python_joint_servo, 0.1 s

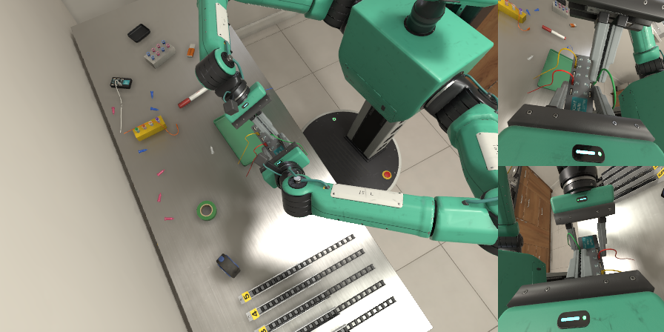R joints 110 34 -92 94 -35 66 160, 542 1 273, -25 71 -65, 90 -7 -43, 2. L joints 125 32 -125 96 2 57 -59, 543 17 229, -31 -80 -51, -90 7 43, 49. Torso joints 538. Base. Camera 782 293 988, -18 -33 -93, -82 57 -4
right.servo_j([1.916, 0.593, -1.601, 1.632, -0.603, 1.159, 2.791])
right.gripper.move(0.002)
left.servo_j([2.186, 0.562, -2.183, 1.674, 0.027, 0.996, -1.033])
left.gripper.move(0.049)
torso.move(0.538)
base.move(0.000, 0.000, 0.000)

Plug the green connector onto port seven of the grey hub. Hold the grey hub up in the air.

right.servo_j([1.905, 0.604, -1.602, 1.653, -0.610, 1.140, 2.786])
right.gripper.move(0.000)
left.gripper.move(0.040)
